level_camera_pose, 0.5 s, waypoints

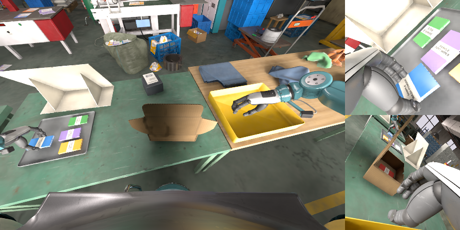R 303 408 307, -26 97 5, -95 -26 18, 35, tips 15 22 124, 21 72 125, 4 72 125. L -647 528 222, 0 100 2, 19 2 -98, 50, tips 16 -10 124, 21 -75 125, 4 -76 126. Base. Head 0 54. Camera 1378, 0 81 58, 100 0 0
R576602327474597505405474518035t500500500i500500500m500500500 L338632306500600502519502402050t500500500i500500500m500500500 B500500500 E500500

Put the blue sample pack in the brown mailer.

R576602327474597504405474518035t500500501i500500501 L353616309500600503508503400036t501479497i499513497m500509497 E499500
